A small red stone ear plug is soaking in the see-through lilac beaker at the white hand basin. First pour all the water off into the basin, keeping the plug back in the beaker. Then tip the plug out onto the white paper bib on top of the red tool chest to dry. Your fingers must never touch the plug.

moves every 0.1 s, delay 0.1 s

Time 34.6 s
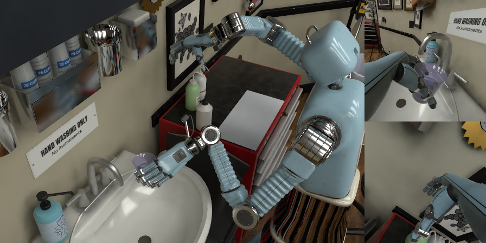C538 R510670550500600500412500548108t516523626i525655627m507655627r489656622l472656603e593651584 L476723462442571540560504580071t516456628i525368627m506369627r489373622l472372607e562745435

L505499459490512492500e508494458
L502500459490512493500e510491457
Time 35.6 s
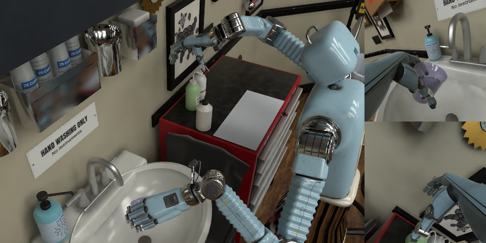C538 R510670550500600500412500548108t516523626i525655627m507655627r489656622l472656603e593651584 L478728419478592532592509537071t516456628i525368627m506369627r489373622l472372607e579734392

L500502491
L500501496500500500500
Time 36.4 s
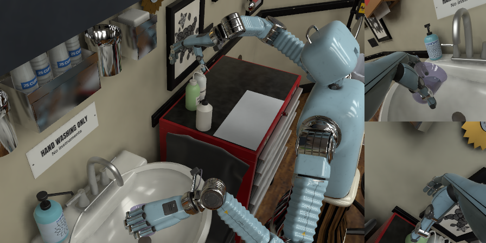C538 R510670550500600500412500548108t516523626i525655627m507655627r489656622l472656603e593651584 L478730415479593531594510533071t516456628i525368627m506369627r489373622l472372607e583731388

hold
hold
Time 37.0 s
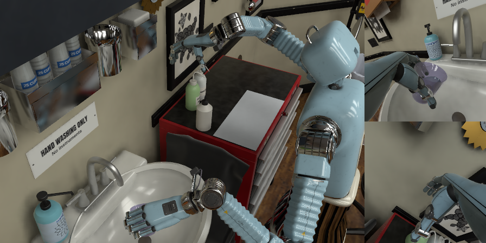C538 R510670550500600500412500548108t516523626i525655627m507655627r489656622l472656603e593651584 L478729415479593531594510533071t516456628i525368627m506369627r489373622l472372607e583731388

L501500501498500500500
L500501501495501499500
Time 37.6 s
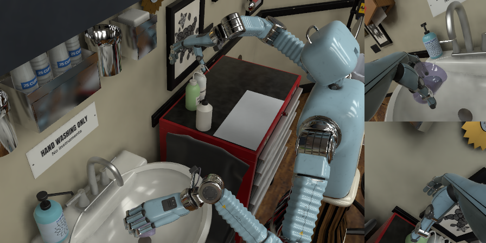C538 R510670550500600500412500548108t516523626i525655627m507655627r489656622l472656603e593651584 L478731415482597518594512531071t516456628i525368627m506369627r489373622l472372607e581729387

L501501502488500498500
L500501502490500498500
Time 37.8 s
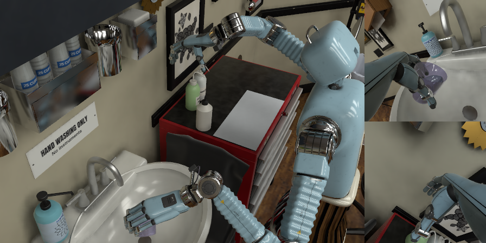C538 R510670550500600500412500548108t516523626i525655627m507655627r489656622l472656603e593651584 L478731415483598509594514530071t516456628i525368627m506369627r489373622l472372607e579728386

L500500503491501498500
L500500503491501498500
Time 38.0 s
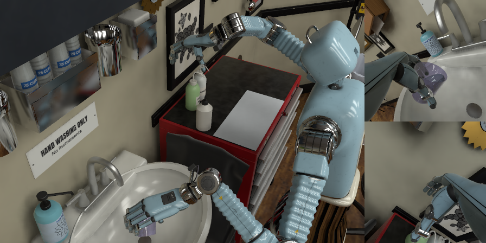C538 R510670550500600500412500548108t516523626i525655627m507655627r489656622l472656603e593651584 L478732415485599501595514529071t516456628i525368627m506369627r489373622l472372607e577727386

L500499503491500498500
L500499503492500498500
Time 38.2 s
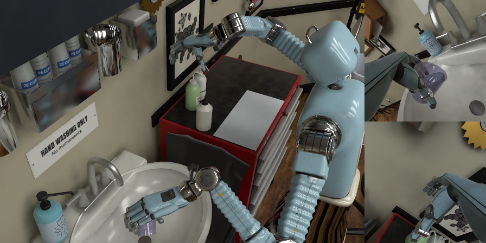C538 R510670550500600500412500548108t516523626i525655627m507655627r489656622l472656603e593651584 L478732416486599494595515527071t516456628i525368627m506369627r489373622l472372607e575725386

L500499503492500498500
L500499503492500498500
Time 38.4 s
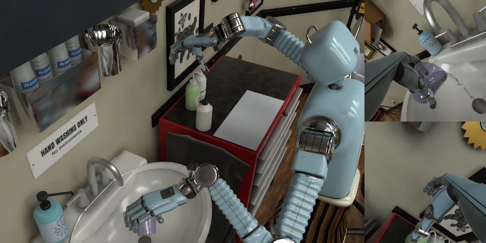C538 R510670550500600500412500548108t516523626i525655627m507655627r489656622l472656603e593651584 L478732416487598488595515527071t516456628i525368627m506369627r489373622l472372607e573724386

L499498503492500499500
L500498503492500499500
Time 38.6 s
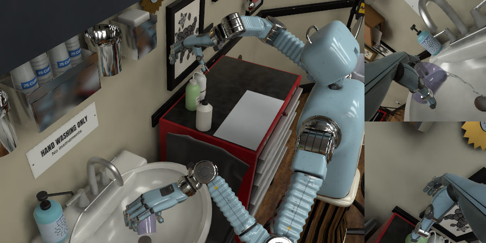C538 R510670550500600500412500548108t516523626i525655627m507655627r489656622l472656603e593651584 L478732416489598482595516526071t516456628i525368627m506369627r489373622l472372607e571723386

L500498503492500498500
L500498503493500498500
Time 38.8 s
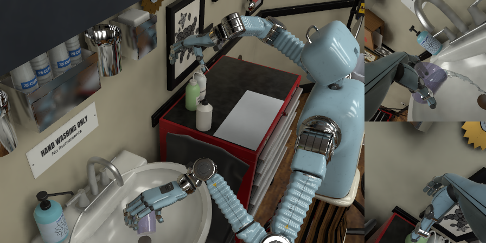C538 R510670550500600500412500548108t516523626i525655627m507655627r489656622l472656603e593651584 L478731417489596475595517525071t516456628i525368627m506369627r489373622l472372607e569722386

L500498503493500498500
L499497503492500498500
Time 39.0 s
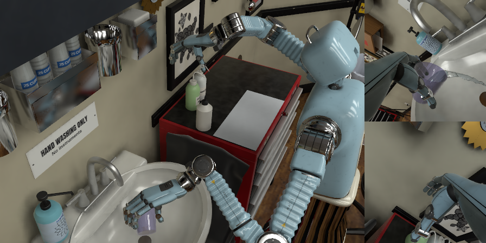C538 R510670550500600500412500548108t516523626i525655627m507655627r489656622l472656603e593651584 L478731417491595470596517524071t516456628i525368627m506369627r489373622l472372607e567720386

L500498503492500498500
L500498504492500499500
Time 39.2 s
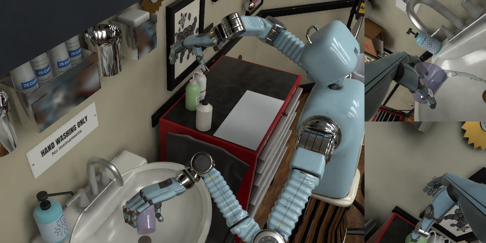C538 R510670550500600500412500548108t516523626i525655627m507655627r489656622l472656603e593651584 L478730418492593464596517523071t516456628i525368627m506369627r489373622l472372607e564719387

L500497504492501499500
L499497504492501498500
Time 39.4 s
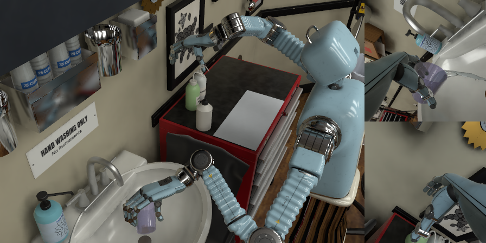C538 R510670550500600500412500548108t516523626i525655627m507655627r489656622l472656603e593651584 L478730418493591458596518522071t516456628i525368627m506369627r489373622l472372607e562718388

L499498504492500498500
L499497504492500498500
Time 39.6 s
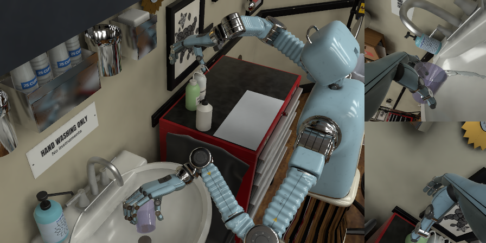C538 R510670550500600500412500548108t516523626i525655627m507655627r489656622l472656603e593651584 L478729419494588453596517520071t516456628i525368627m506369627r489373622l472372607e560717388

L500497504493500498500
L500497503495500499500
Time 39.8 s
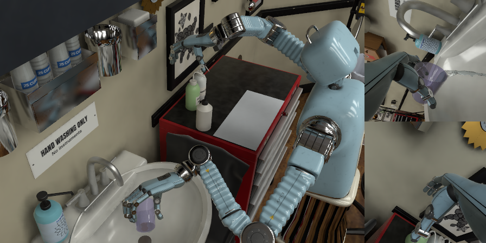C538 R510670550500600500412500548108t516523626i525655627m507655627r489656622l472656603e593651584 L477729419495585447597517519071t516456628i525368627m506369627r489373622l472372607e557716389

L500498501496500500500e495495500
hold
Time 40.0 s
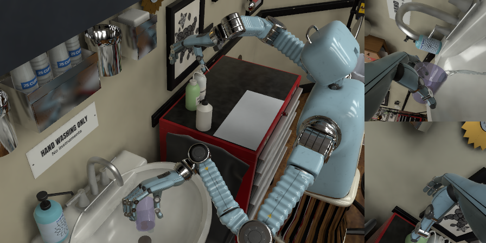C538 R510670550500600500412500548108t516523626i525655627m507655627r489656622l472656603e593651584 L477728420496583444597517519071t516456628i525368627m506369627r489373622l472372607e556715390

hold
hold
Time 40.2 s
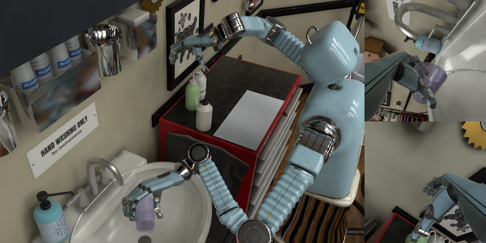C538 R510670550500600500412500548108t516523626i525655627m507655627r489656622l472656603e593651584 L477728420496582443597518519071t516456628i525368627m506369627r489373622l472372607e555714390

hold
hold
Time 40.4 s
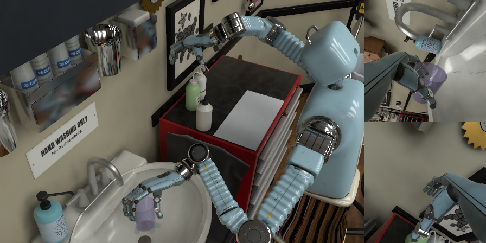C538 R510670550500600500412500548108t516523626i525655627m507655627r489656622l472656603e593651584 L477728420496582443597518519071t516456628i525368627m506369627r489373622l472372607e555714390

hold
hold
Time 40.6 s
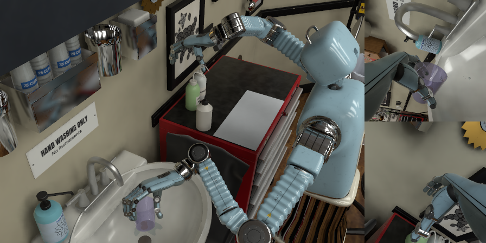C538 R510670550500600500412500548108t516523626i525655627m507655627r489656622l472656603e593651584 L477728420496582443597518518071t516456628i525368627m506369627r489373622l472372607e555714390

hold
hold
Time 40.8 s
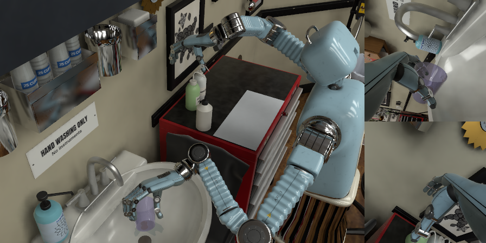C538 R510670550500600500412500548108t516523626i525655627m507655627r489656622l472656603e593651584 L477728420496582443597518519071t516456628i525368627m506369627r489373622l472372607e555714390

hold
hold
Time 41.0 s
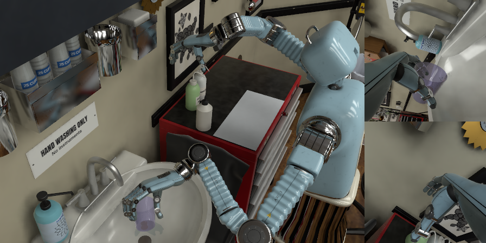C538 R510670550500600500412500548108t516523626i525655627m507655627r489656622l472656603e593651584 L477728420496582443597518519071t516456628i525368627m506369627r489373622l472372607e555714390

hold
hold
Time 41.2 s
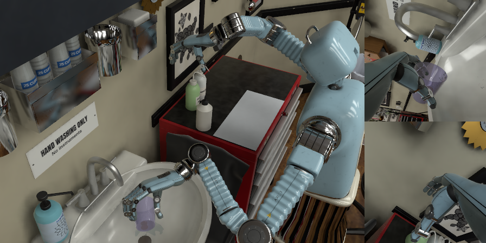C538 R510670550500600500412500548108t516523626i525655627m507655627r489656622l472656603e593651584 L477728420496582443597518519071t516456628i525368627m506369627r489373622l472372607e555714390

hold
hold
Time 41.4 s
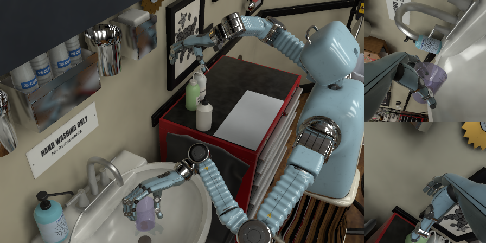C538 R510670550500600500412500548108t516523626i525655627m507655627r489656622l472656603e593651584 L477728420496582443597518519071t516456628i525368627m506369627r489373622l472372607e555714390

hold
hold
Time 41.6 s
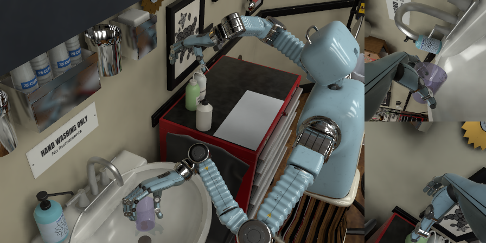C538 R510670550500600500412500548108t516523626i525655627m507655627r489656622l472656603e593651584 L477728420496582443597518519071t516456628i525368627m506369627r489373622l472372607e555714390

hold
hold
